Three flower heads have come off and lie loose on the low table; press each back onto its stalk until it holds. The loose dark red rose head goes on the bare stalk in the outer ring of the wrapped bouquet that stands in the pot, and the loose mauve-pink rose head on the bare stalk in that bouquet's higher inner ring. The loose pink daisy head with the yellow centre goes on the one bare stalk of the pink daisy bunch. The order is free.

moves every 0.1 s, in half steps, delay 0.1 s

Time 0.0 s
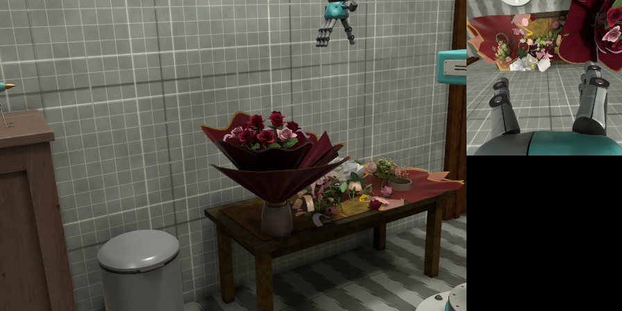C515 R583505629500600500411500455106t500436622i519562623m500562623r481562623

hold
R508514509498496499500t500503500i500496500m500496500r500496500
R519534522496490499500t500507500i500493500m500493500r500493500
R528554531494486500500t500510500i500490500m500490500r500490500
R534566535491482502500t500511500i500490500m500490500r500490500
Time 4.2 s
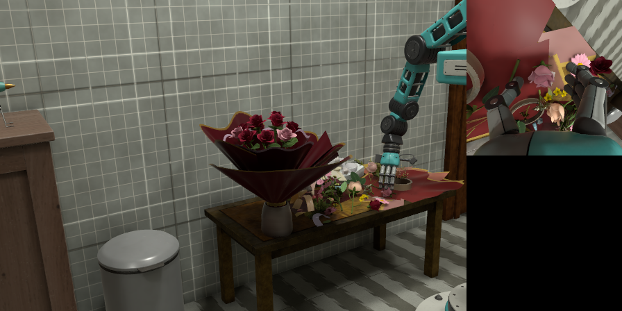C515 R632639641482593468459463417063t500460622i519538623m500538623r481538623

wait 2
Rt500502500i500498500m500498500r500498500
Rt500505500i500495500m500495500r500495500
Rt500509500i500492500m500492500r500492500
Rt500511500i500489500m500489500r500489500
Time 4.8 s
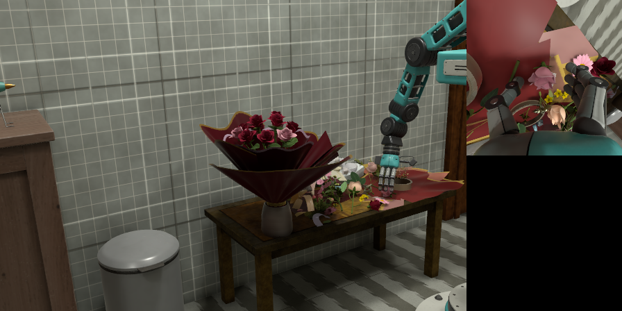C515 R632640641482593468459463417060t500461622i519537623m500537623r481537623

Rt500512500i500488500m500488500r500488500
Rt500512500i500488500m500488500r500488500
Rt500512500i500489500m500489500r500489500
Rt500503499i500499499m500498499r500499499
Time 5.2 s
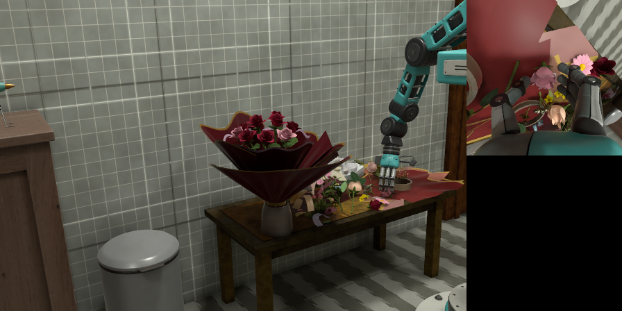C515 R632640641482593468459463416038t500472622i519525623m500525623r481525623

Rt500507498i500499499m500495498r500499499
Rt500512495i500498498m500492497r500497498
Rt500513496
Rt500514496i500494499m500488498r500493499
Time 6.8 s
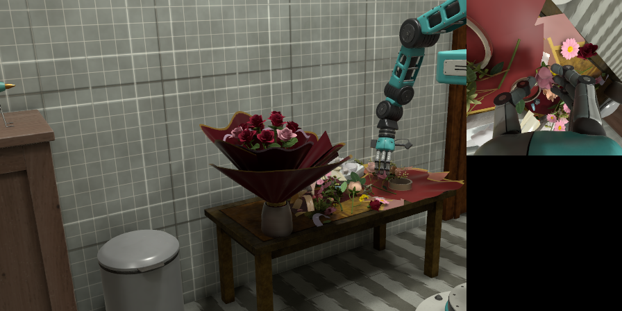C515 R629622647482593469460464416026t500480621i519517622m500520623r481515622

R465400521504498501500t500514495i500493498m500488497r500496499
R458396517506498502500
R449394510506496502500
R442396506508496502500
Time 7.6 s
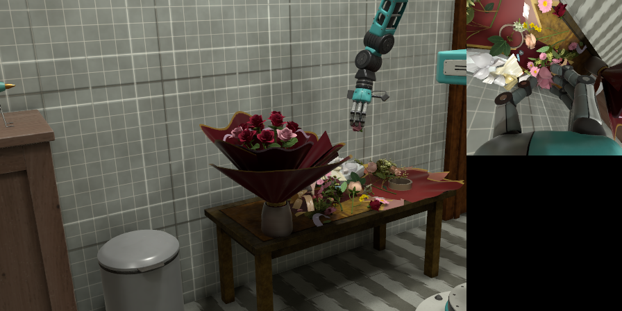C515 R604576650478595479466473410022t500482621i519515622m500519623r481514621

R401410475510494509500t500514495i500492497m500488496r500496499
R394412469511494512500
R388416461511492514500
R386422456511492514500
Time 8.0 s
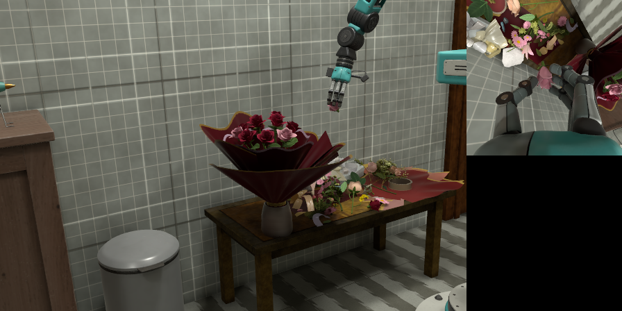C515 R582556644472595487473479406020t500482621i519515622m500518623r481512621

R384428449510492515500
R385436444508492515500
R385442437506492514500
R390448435506494514500
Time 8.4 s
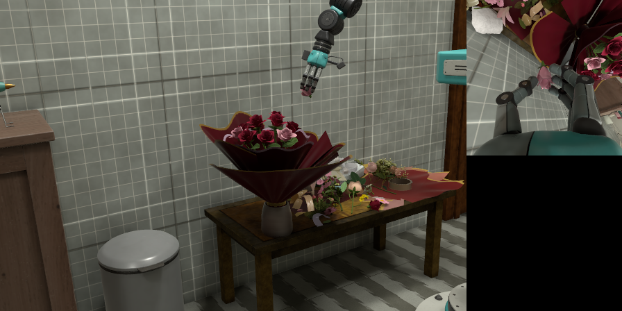C515 R556540632462592491481483403020t500483621i519515622m500517622r481512621

R398456435504494514500t500514495i500492498m500489497r500498500
R401462434502492513500
R409472434502494513500
R417480436500496513500
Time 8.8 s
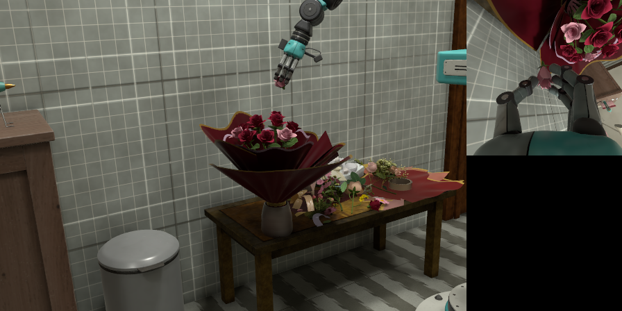C515 R533531617453588491487484402019t500483621i519514622m500517623r481512622

R427490441499496510500
R435496446500496508500t500512495i500491497
R443500452500496506500
R452508459501498504500t500511496i500492497m500490497r500499500
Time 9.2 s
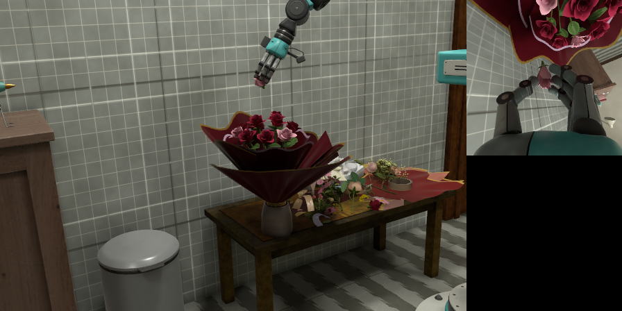C515 R517529604448585490491483402019t500483621i519514622m500517623r481512622

R460512465501498504500i500493498m500490498
R467514472t500510496
R473516480499500502500m500491498
R480516484499500502500t500510497
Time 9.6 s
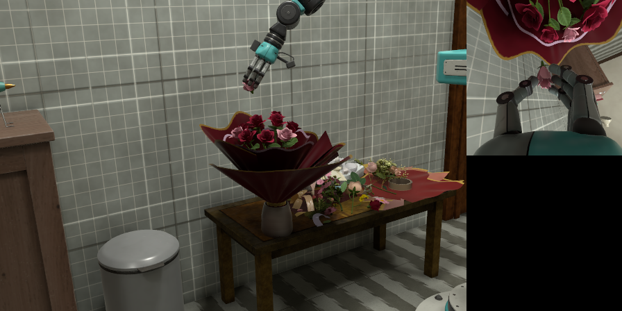C515 R509531597446584489493483402019t500483621i519514622m500517623r481512622

R490510493t500509497i500494498r500500501
Rm500492497
Rt500509497
Rt500508498i500495499
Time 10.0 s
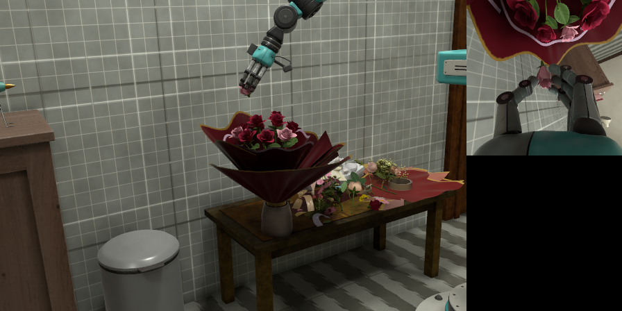C515 R507533595446583489493483402019t500483621i519514622m500517623r481512623

R499500498t500507498m500493498r500501500
R499510483497500503500t500507498i500496499
R499520466496500507500t500507498r500502500
R500528458496502507500t500506498m500494499
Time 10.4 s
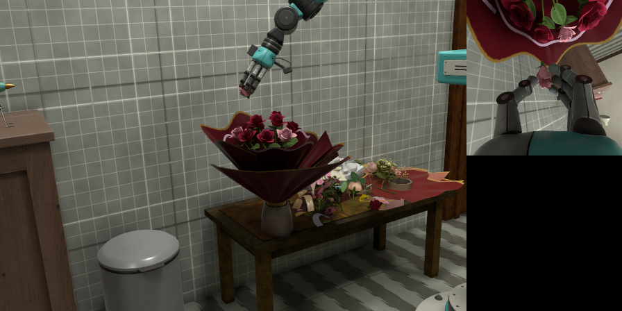C515 R506535593444582488494481402020t500482622i519514622m500517623r481513623

R500528456493502508500i500497499
R501526461494500507500r500499500
R501522467496500505500t500506498m500494498r500499499
R499512481
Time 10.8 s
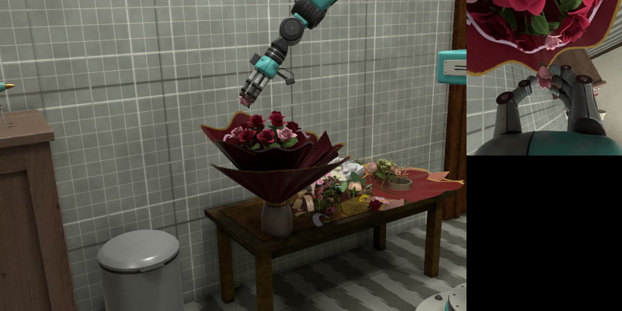C515 R506540583440578485494477403021t500481622i519514623m500517624r481514623

hold
Rt500507498r500499500
Rt500509497i500496498m500493498r500498500
R502502501t500510497i500495498
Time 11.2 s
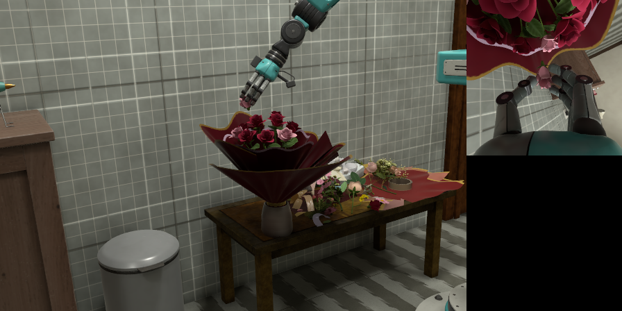C515 R506541582439578485494477403021t500481622i519514623m500517623r481513622

R510512501m500492498
R516524501
R518530501502502501500
R520530502
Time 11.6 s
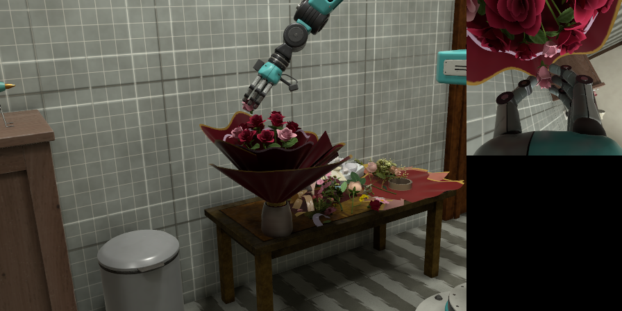C515 R509545582439578486494477403021t500481622i519514622m500517623r481513623

R516526501t500509497
R512524501
R508520500m500493498
R504518501
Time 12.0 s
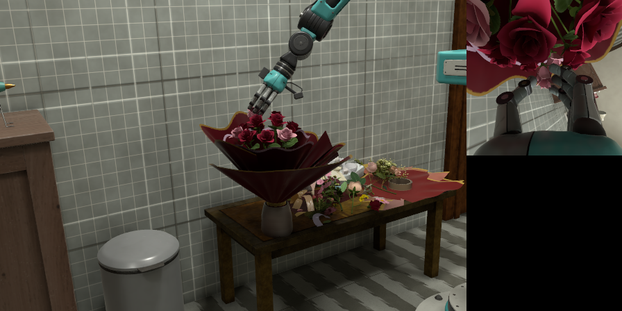C515 R512551582439578486493478403021t500481622i519514622m500517623r481513623

R500514500
R498512499
R500510500
R500508500
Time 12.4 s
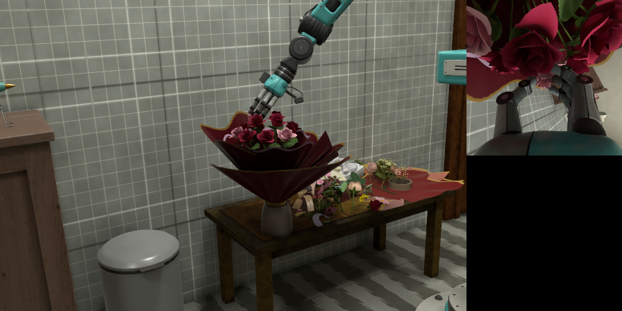C515 R512554582439578486493478403021t500481622i519514622m500517623r481513623

R500508500
R500508500t500508497i500496499r500499500
R500508500
R500506500
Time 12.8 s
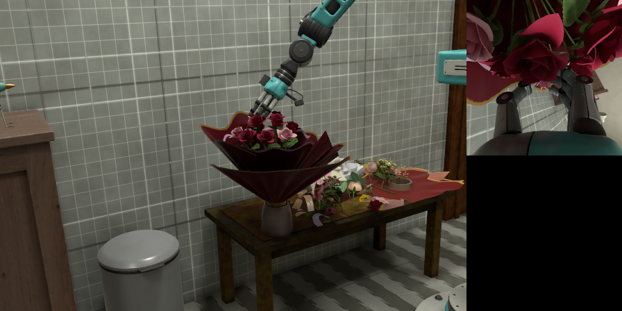C515 R512555582439578486493478403021t500481622i519514622m500517623r481513623

R500504500
Rt500507498
Rm500494498r500500499
hold
Rt500509497i500495498m500493498r500499499
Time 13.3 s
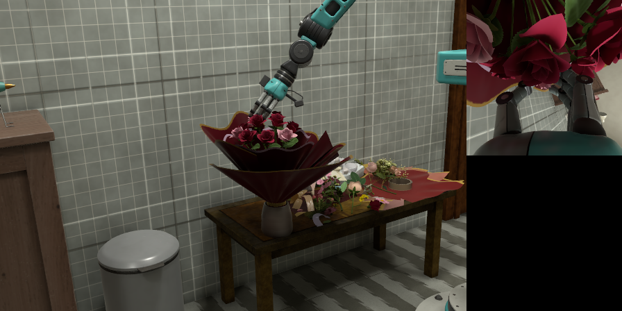C515 R512556582439578486493478403021t500481622i519514622m500517623r481513623

R500506500
R500508500t500511497i500494498m500492498r500498500
R502510499t500511496
R502512499m500491498
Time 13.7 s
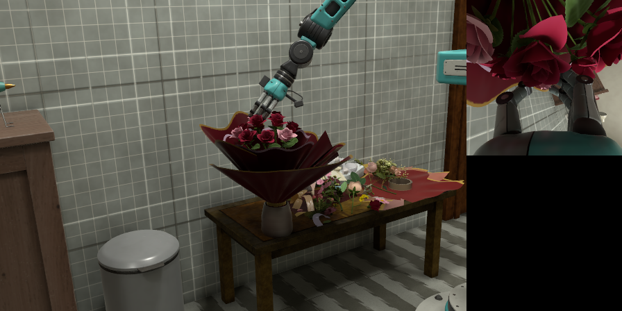C515 R512556583438578486493477403021t500481622i519514622m500517623r481513622

hold
hold
Rt500507498i500495499m500494499
Rt500502500i500498500m500498500r500499500
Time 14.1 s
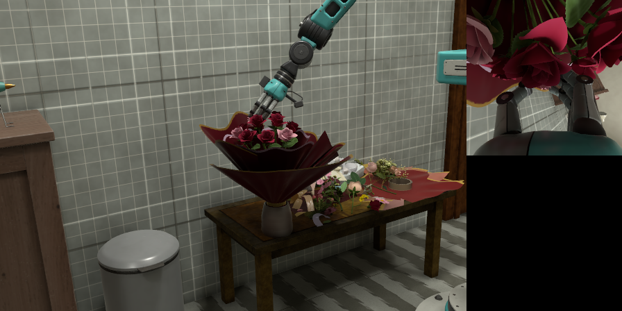C515 R512556583438577486493477403020t500482621i519514622m500517623r481513622

R502508499t500499500i500501500m500501500r500501500
R502506499
R502504499t500499500i500501500m500501500r500502500
R500498500t500499500i500501500m500501500
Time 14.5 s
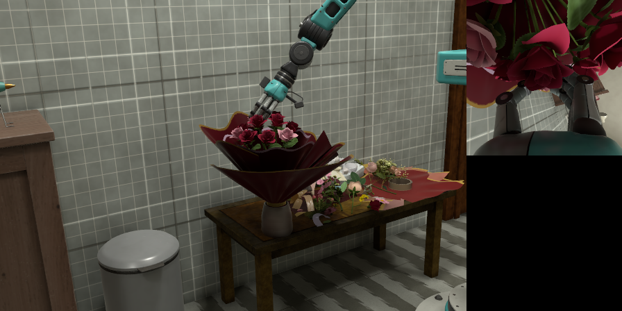C515 R512557583439578486493477403023t500480622i519515622m500519624r481514623

R500496500t500497500i500503500m500503500r500503500
Ri500504500m500504500r500503500
Rt500497499m500504499r500503500
Rt500499500i500502500m500502500r500501500
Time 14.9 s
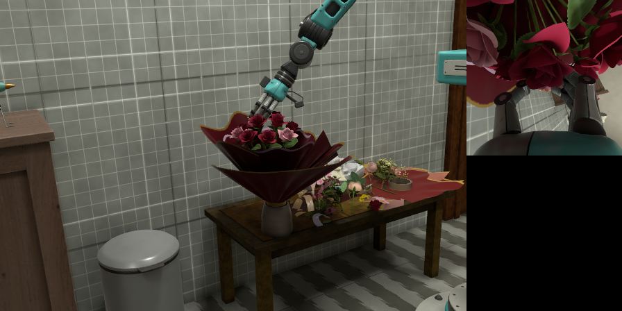C515 R512557582439578486493478403028t500478622i519518622m500521624r481517623

hold
Rt500501500
R500498500m500499500
R500496500
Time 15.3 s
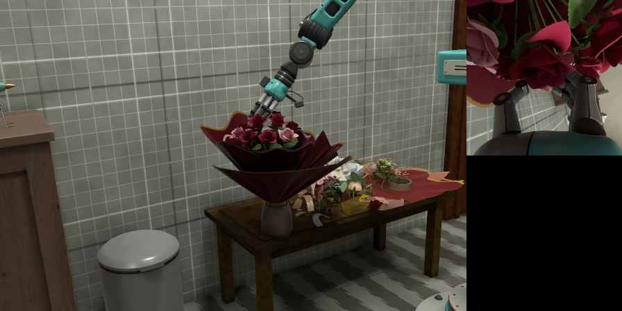C515 R512556582439578486493478403031t500477622i519519623m500523624r481518623

R500494500
R500492500
R500490500t500502499m500498499
Rt500503499r500498499
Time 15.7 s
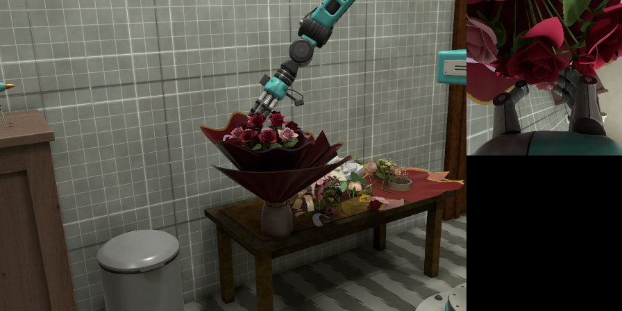C515 R512555582439578486493478403032t500476622i519519623m500523624r481519623

hold
Rt500504499r500497499
Rm500497499
R500498500t500501500i500500501m500499500r500500501
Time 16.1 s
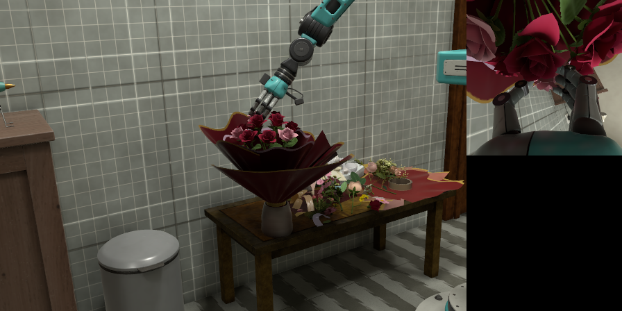C515 R512554582439578486493478403032t500476622i519519623m500523623r481519623

R500494500i500496501r500501501
R500488500
R500486500t500503499i500499499m500498499r500498499
R498484499t500510497i500498498m500495498r500495498
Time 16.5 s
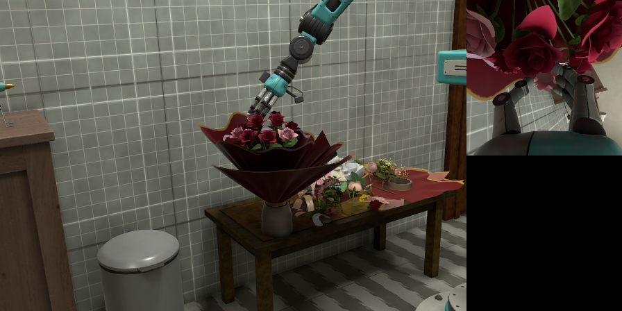C515 R512553582439578486493478403032t500476622i519517624m500523623r481520624

R494478500t500513496i500497498m500493498r500493498
R488474499
R482470499i500496499m500493499r500493498
R482470499t500511497i500496499m500492499
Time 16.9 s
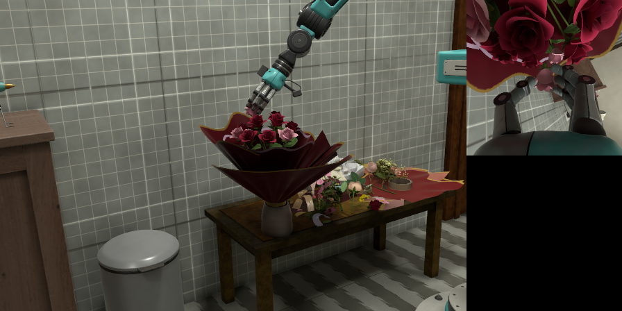C515 R510548582439578486493478403028t500479621i519516622m500522623r481519623

R482470499r500492498
R484474499i500496499m500492498
R490484499
hold
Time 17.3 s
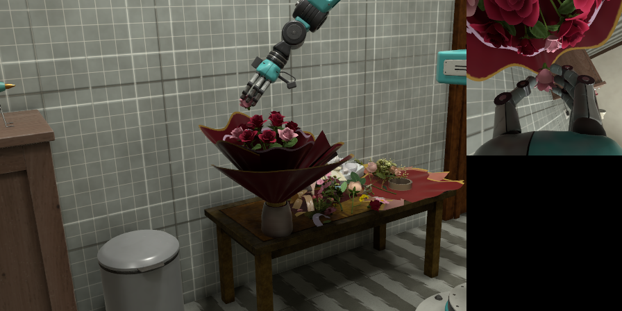C515 R507542582439578486493478403026t500480621i519515622m500521623r481518623

hold
R500500500
hold
hold
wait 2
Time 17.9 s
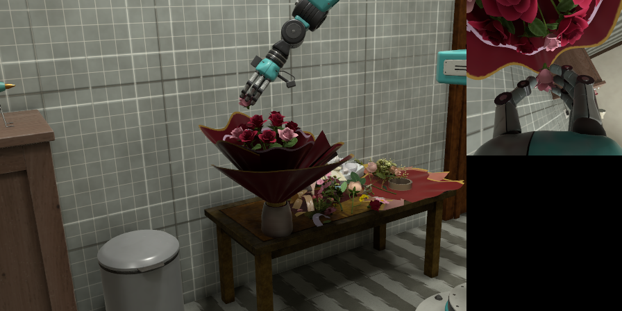C515 R506541582439578486493478403024t500481621i519515622m500520623r481516623

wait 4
Rt500510497i500496499m500493499r500495499
hold
hold
hold
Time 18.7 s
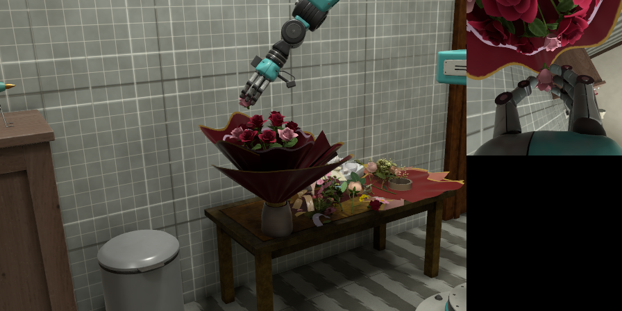C515 R506541582439578486493478403023t500481621i519515622m500519623r481516623

R502504521510494503500i500495499m500493498r500495499
R507506542517488507500
R507508548516488509500
R507506542514490508500
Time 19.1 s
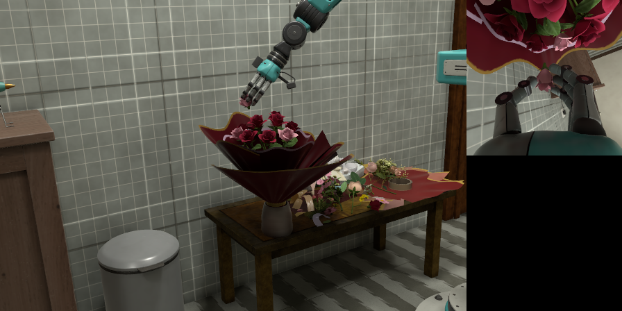C515 R507542588437577489499485401022t500482621i519514622m500519623r481515623

R503504524509494505500
hold
hold
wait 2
R500500500
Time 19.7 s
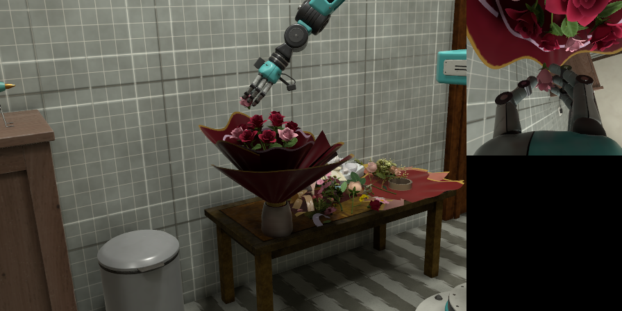C515 R508543592435575491503491401022t500482621i519514622m500518623r481515623

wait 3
R506508485500498500500
R515518471
R517522463500498500500
R516522465500498500500
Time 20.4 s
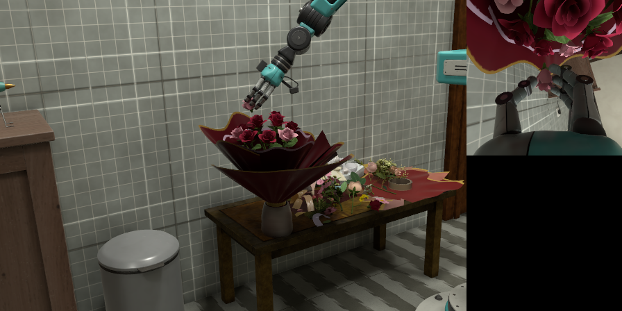C515 R510545588435575490504490401022t500482621i519514622m500518623r481515623

R516522467
R513518477500498500500
R506518487
R501518496
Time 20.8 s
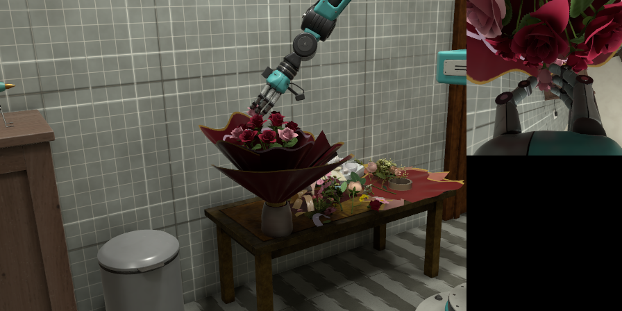C515 R513550582435575489506491401021t500482621i519514622m500518623r481515623

R501516498
R500514500
R500510500
R500508500t500510497i500494498m500493498r500495498
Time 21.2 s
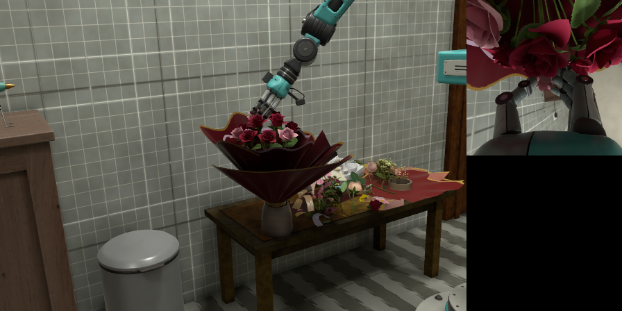C515 R513553582435575489506491401021t500482621i519514622m500518623r481515623

R500510500
R500510500
R500508500
R502510501t500511497r500495499
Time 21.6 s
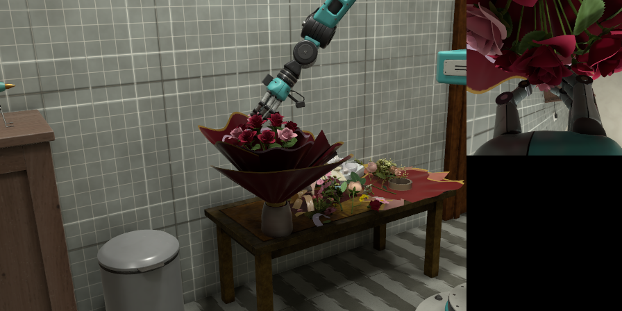C515 R513555582435575489506490401021t500482621i519513622m500518623r481514622

Rt500512496i500494498m500492498r500494499
Rt500513495i500493498r500493498
Rt500513495m500491497
hold
Rt500512496i500495499m500491498
R500508500m500492498r500495499
R500510500t500511496i500496499
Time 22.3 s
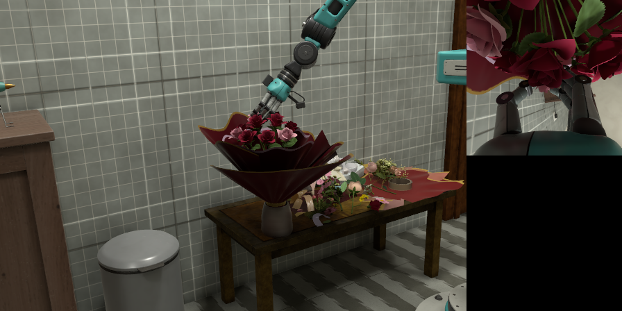C515 R513555582435575489506490401019t500483621i519511622m500517622r481513622

R502512499
R504512499t500509497i500497499m500493498
R504514499t500508497i500498499r500496499
Rt500507498i500499500
